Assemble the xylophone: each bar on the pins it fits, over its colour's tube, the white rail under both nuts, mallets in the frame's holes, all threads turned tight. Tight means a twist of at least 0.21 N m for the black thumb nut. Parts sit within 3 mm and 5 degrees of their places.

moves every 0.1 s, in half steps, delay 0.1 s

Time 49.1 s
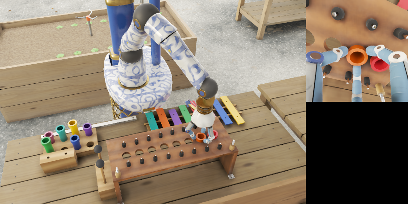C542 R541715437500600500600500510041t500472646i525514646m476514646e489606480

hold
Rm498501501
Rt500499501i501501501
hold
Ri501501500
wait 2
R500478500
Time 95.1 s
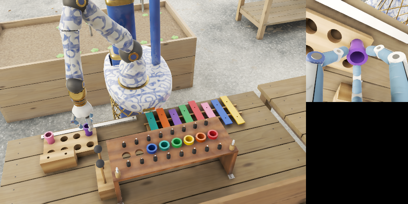C542 R412738475500600500599500515039t500473646i524514647m476514646e420602511

R502458499t500514494i482490491m518490491
R503436497t500510496i486492494m513492494
R508422492t500511496i485492493m513492494
R521416484499498498500t500512495i483491492m516490492
R536416473t500514494i481490490m518489491
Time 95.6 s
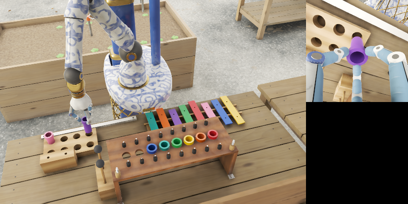C542 R413723474499600500599501515036t500474646i523513646m478513646e428596519

R553422457t500515494i480489490m519489491
R565426445500498500500
R573428437
R575430436499498498500
R575432436
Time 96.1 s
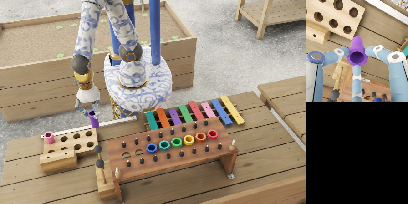C542 R428703462499600500599501517036t500475646i522513646m478512646e448588521

R577432437501498497500
R580436434e504500489
R581444431499498498500e481504482
R584458428499498498500
R588470426499496498500
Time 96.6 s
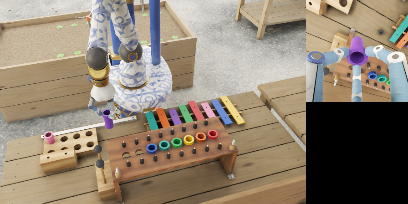C542 R449687445499600500598501519036t500475646i522513646m478512646e454587519

R591478425
R591484425
R587494429497498499500
R578506435
R559532454499498498500
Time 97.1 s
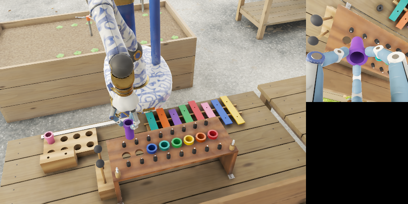C542 R472683426499600500598501521035t500475646i522513646m478512646e445594500

R534556474499498498500
R512560488
R503546497
R500524500
hold
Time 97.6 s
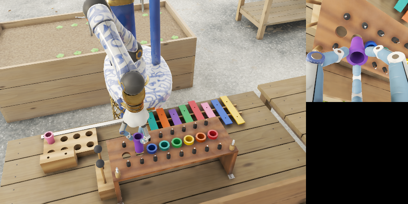C542 R478695420500600500598500522035t500475646i522513646m478512646e444601488

Rt500510496i487492494m513493494
hold
R500500500
R498506501
R496514500
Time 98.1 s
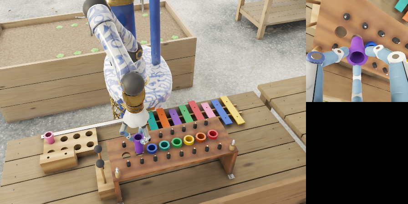C542 R478695420500600500598500522036t500474646i523513646m478513646e444601488

R496518500
R497522499
R500532500
R502546499
R502558499e491522474
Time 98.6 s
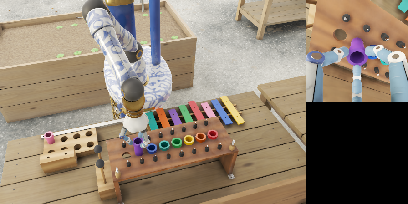C542 R478702420500600500598500522036t500474646i523513646m478513646e444602485

R502562499t500511496i485492494m513491494
R500550500t500513495i483491493m515490493
R500534500t500510496i486493494m513492494
R500516500t500504499i495497499m505498499
R498506501t500499500i501500500m500501500
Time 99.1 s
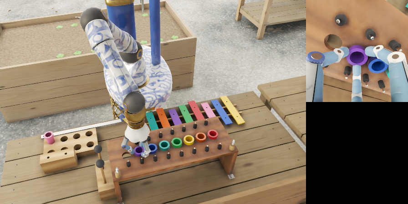C542 R478715420500600500598500522036t500474646i523513646m478512646e442608479

Rt500499500i501500500m499501500
Rt500498500i502501500m499501500
Rt500498500i502501500m498501500
Rt500495500i504502500m496502500
Rt500495500i504502500m495503500
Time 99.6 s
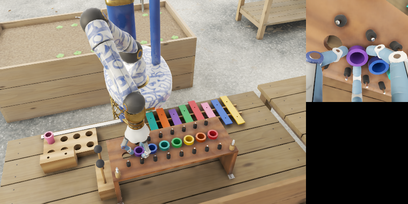C542 R478715420500600500598500522042t500471646i525514646m475514646e442608479

Ri503502500
hold
hold
hold
R500476500
R500452500
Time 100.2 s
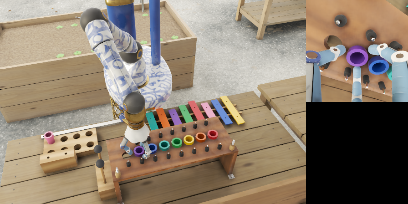C542 R478715420500600500598500522051t500467646i529516646m471517646e442608479

R491430504t500499501
R478422510t500497501i502502501m498501501
R448436521
R416460533500502500500i502501500m498501500
R393482541e470476566
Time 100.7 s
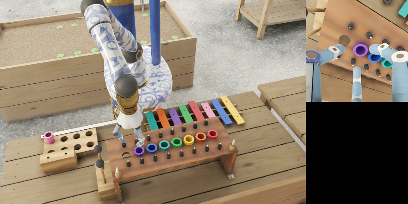C542 R471698423500600499598500522055t500464647i530518647m469518647e442600489

R385494546503502501500e468482562
R383502547503502501500
R383506547
R382516545500502500500
R386526544
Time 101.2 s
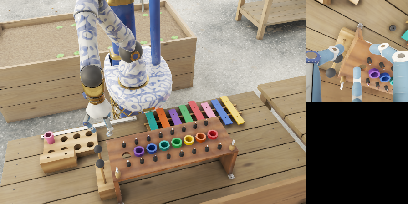C542 R440698435500600499598500520056t500464647i531518646m469518646e435596506

R388538543501502502500
R392546543501502502500
R392550543
R391552541501502502500e445530518
R393552541e443534519
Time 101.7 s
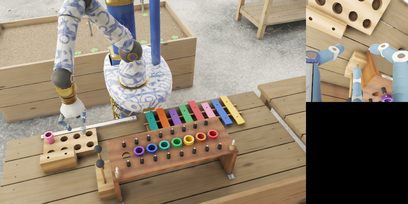C542 R411709447501600500598499519056t500464647i531518646m469518646e424599513

R393550541501502502500e443536519
R391550541
R391552541499502503500
R395550540
R403546538501502502500
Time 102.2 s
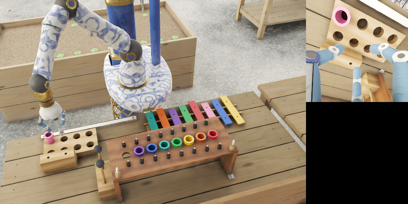C542 R383723458501600500599499517056t500464647i531518646m469518646e409609518

R423536529501502502500
R449524518
R475510509
R492504501
hold
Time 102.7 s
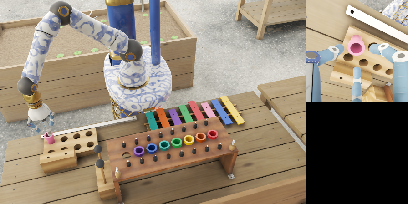C542 R368730464500600500599500516056t500464647i531518646m469518646e401618521

hold
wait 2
R502498499
hold
hold
R499498498
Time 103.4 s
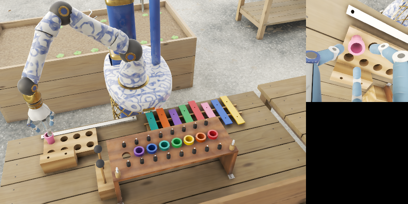C542 R368730464500600500599500516056t500464647i531518646m469518646e401618520

hold
hold
R500512500
R498524501
R498532501
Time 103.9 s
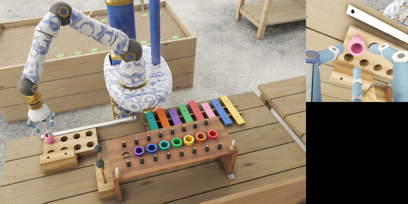C542 R368731463500600500599500516056t500464647i531518646m469518646e400618520

R500534500t500504499i498499500m502499500
R500530500t500509499i493496500m507496500
R500524500t500506500i495498500m505497500
Rt500505499i494496498m506496498
R500504500t500501500i499499500m501499500
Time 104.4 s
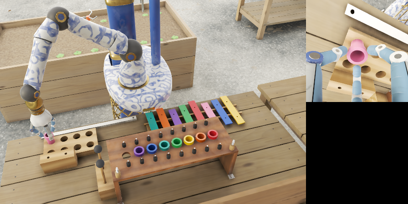C542 R368739463500600500599500516044t500471646i526515646m474515646e398622518

Rt500504500i497498500m503498500
Ri498499501m502499501
Ri497498501m503498501
Ri497498499m503499499
R500496500t500508496i489493495m511494495
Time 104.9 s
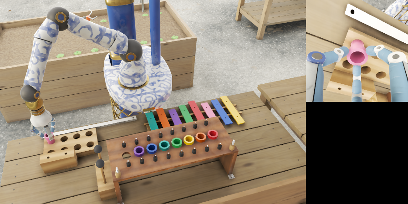C542 R368739463500600500599500516039t500474647i524514647m476514647e398622518

R500478500t500515494i481489491m518490491
R502454499t500516493i481489490m519489491
R506430499i480489490m519489491
R515416494
R537414484t500516493i480489490m519489490e539454513
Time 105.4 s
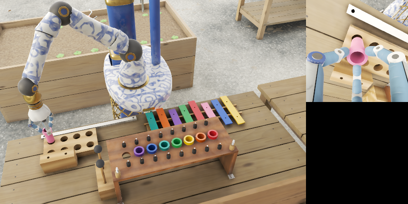C542 R369728463500600500599500516035t500475646i523513646m478513646e401618520

R561420471
R582430462
R596438455499498498500
R602442453
R601442451501498497500
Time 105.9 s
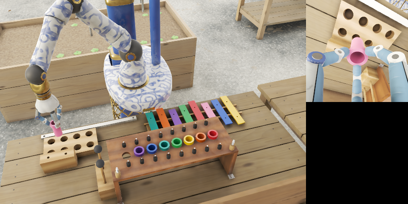C542 R388709454499600499599501517035t500475646i523513646m478513645e414605520

R603444450501498497500
R603444450
R603442452500498500500
R603442452
R601442451501498497500e533488481
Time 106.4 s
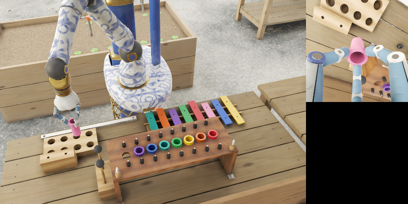C542 R414693441499600500598501518035t500475646i523513646m478513645e428596515

R599444452501498497500e525494478
R597454453499498498500
R592466457m518488491
R571482467499498498500
R550492476
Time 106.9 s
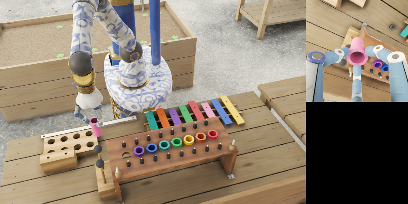C542 R440682429499600500598501520035t500475646i523513646m478513645e437594508

R550498476t500510497i486493494m512492495
R565502469500498500500
R584508458t500510496
R594516454m513492494
R574540465499498498500
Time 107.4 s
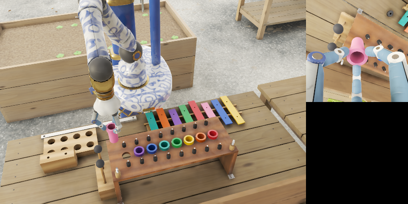C542 R457682421499600500598500521036t500475646i522513646m477512646e439597499

R546564480t500511496i486492494m514492494
R518564492t500513494i483490492m516491492
R505550498t500515494i481489491m518489491
R500528500t500516493i480488490m519489490
hold
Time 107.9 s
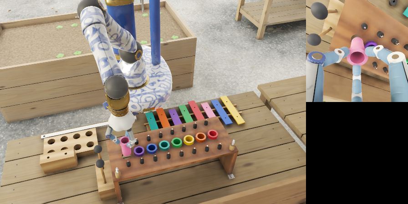C542 R466696417500600500598500522035t500475646i522513646m477513646e439602488

R498500501t500510496i487492494m513492494
hold
hold
hold
R500506500501500502500
R497512499502500504500
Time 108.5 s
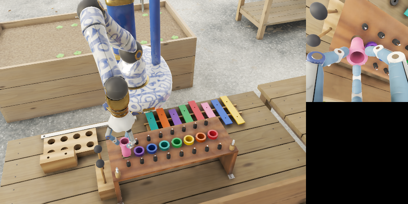C542 R466697417500600500598500522036t500475646i523513646m477512646e439603488

R499516498
R500520500e493510490
R500532500e490514487
R500544500
R500554500
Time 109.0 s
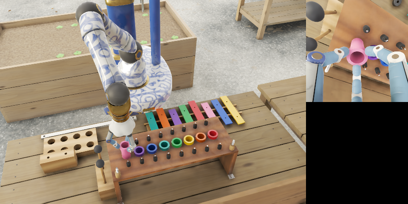C542 R466703417499600501598501522036t500475646i523513646m477512646e438605485

R500556500t500512496i485492493
R500546500t500514495i483490492m516490493
R500530500t500511496i486492494m513492494
R498516501t500504498i495497498m504497498
Rt500499500i501500500m499500500
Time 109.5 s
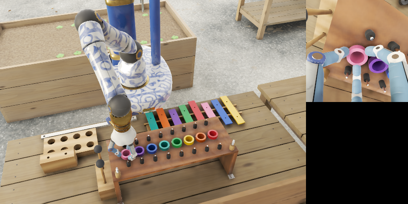C542 R465715417499600501598501522036t500475646i523513646m477512646e437609480

Rt500498500i501501500m499501500
Rt500498500i502501500m499501500
Rt500498500i502501500m498501500
Rt500495500i504503500m496503500
Rt500495500m496503500
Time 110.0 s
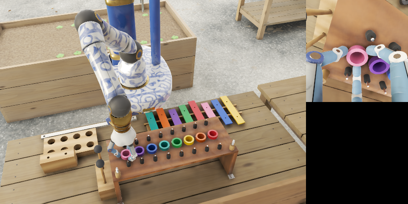C542 R465715417499600501598501522042t500472646i526514646m475514646e437610479

hold
Rt500498500m498501500
Rm499501501
hold
hold
Ri501500500
hold
R501500502
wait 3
R500478500
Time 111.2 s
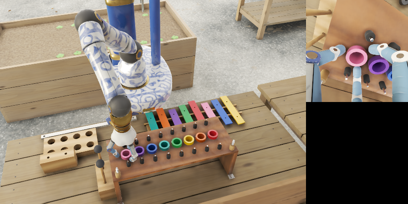C542 R466715417499600501598501522052t500467646i529517646m471517647e437609480

R501454502
R505430507
R514422511t500496501i503502501m497501500
R530438524t500493501i505503501m495503500
R544464535t500494500i505503500
